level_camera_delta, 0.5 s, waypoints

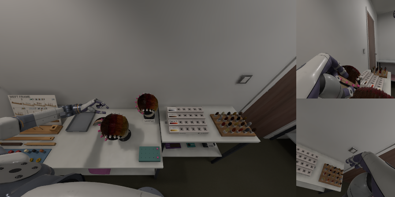R 509 82 214, 0 100 0, 23 0 97, 96, tips 15 -12 123, 21 106 124, 4 106 125, -13 107 122, -28 104 102. L -278 498 410, 85 52 -10, -47 64 -61, 11, tips 16 -28 125, 15 -66 126, 7 -43 74, -10 -40 66, -21 -40 60. Base. Head 13 44. Camera 857, 0 70 72, 100 0 0

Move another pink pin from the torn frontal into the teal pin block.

R500500500 L439562487491512499499t500501500i500500500m500500500l500500500 B500500500
